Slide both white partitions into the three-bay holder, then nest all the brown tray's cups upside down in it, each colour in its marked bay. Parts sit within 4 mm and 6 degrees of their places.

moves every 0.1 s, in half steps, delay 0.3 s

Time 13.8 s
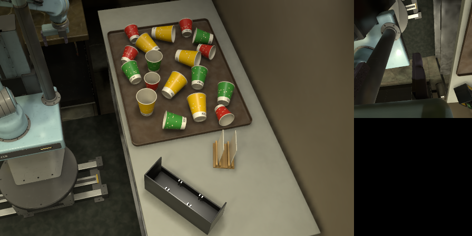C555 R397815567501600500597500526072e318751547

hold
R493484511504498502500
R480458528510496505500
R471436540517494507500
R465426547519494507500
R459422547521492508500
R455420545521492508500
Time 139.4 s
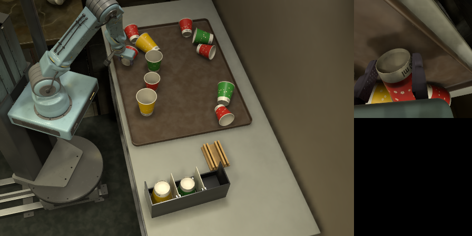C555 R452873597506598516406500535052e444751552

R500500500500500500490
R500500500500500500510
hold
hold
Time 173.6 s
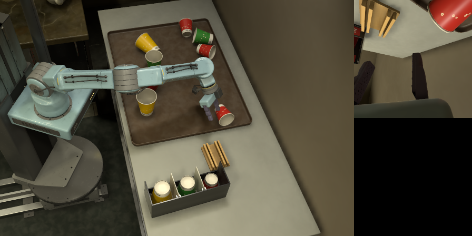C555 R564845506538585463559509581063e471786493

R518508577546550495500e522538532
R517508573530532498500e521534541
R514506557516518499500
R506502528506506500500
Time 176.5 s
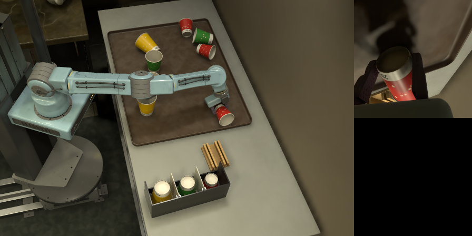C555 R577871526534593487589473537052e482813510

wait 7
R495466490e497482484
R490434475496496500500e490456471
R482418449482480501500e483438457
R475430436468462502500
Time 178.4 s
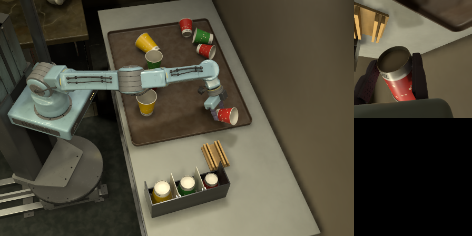C555 R567847500539581456544525586052e473788496

R478478441444456534500e484466501
R478478441445458536500e484468503
R478478443445462538500e486470507
R478478441445464542500e489472509
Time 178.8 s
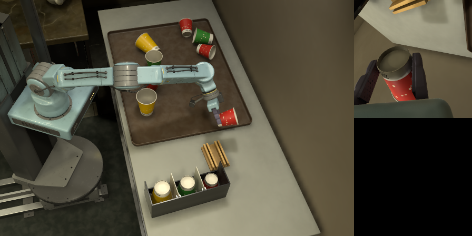C555 R563842487540569439503565576052e469781495

R478478443445466544500e489476511
R480476443445470546500e491480513
R480476445446474550500
R478476443446476552500
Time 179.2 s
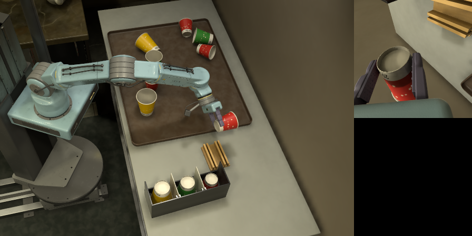C555 R558837475539553425462584539052e466775496

R476478444448478554500
R476478444448482554500
R476478444448486556500e501496512
R478478443448490558500e503500512
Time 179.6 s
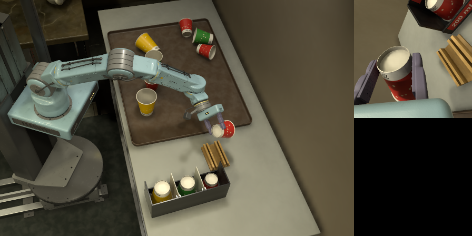C555 R553832463537535414427569497052e465771500

R475474436450494558500e503500512
R473474436454498556500e501500508
R473474438467500541500e496496494
R476480446482500523500
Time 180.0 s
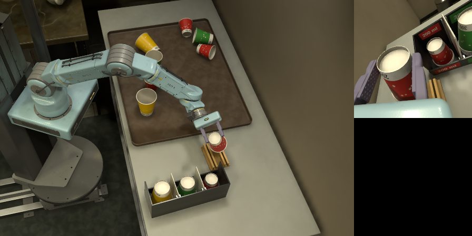C555 R548827450533516407407525472052e465770503

R485486465491500509500
hold
R500502500500500500500
R500502502
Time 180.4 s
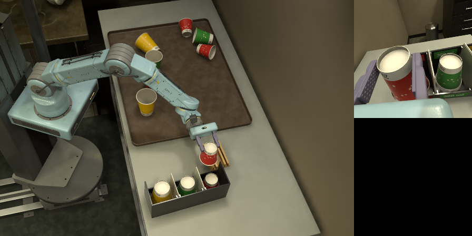C555 R543822439530506405405500470052e464769501

R502500496
R510504475
R516508451502500500500
R520518438
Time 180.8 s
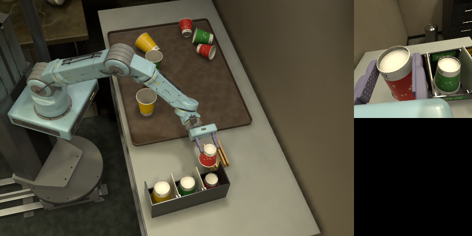C555 R543822438530506405405500469052e464769501

R518530443
R511554463500500502500
R505572486
R502580500e521550490
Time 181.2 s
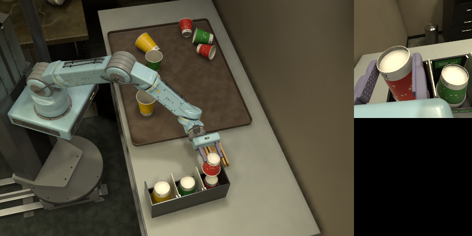C555 R547826427530506405405500470052e467777494

R500582502e519552491
R498574500e518550493
R500564502
R500548500
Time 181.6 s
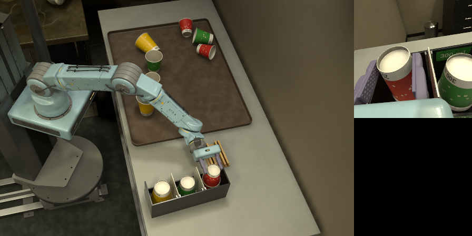C555 R547843425530507405405499470052e471788492

R500534500
R500516500
hold
R500502500
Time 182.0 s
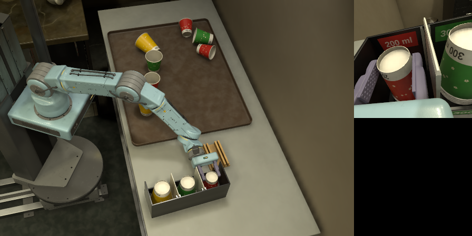C555 R547854425530507405405499470052e474795492

hold
R500500500500500500506
hold
hold
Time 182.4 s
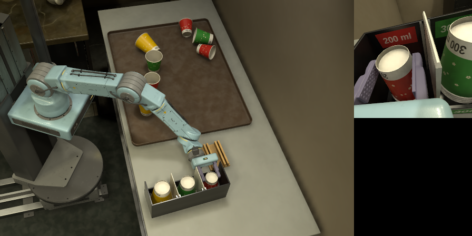C555 R547854425530507405405499470052e474796492

hold
hold
R496492498
R494482498
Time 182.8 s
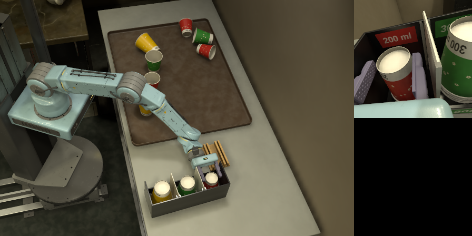C555 R547854425530507405405499470058e474796492

R492464507
R493450517
R495440520
R492442525
